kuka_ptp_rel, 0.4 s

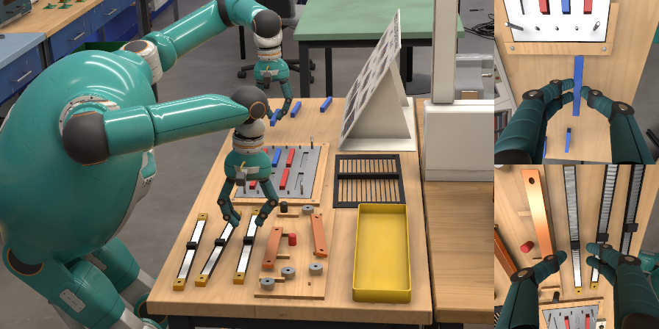R joints 118 107 -82 114 -71 92 37, 417 -393 62, -7 1 -100, -100 6 7, 28, tips 0 -24 145, 12 22 147, -12 22 147. L joints 121 79 -73 121 -75 90 -117, 444 191 73, 5 -1 -100, -99 12 -5, 6, tips 0 13 145, 12 -10 147, -12 -10 147. Torso joints 363. Base. Camera 575 -1830 779, -10 92 -39, 100 8 -6

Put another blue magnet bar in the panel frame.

R: PTP_REL {A1 -0.06, A2 0.06, A3 -0.05, A4 0.12, A5 -0.03, A6 -0.10, A7 0.03}
R: GRIP(29.0)
L: PTP_REL {A1 2.92, A2 -17.52, A3 -1.37, A4 -13.85, A5 -2.16, A6 -0.24, A7 5.31}
L: GRIP(0.0)
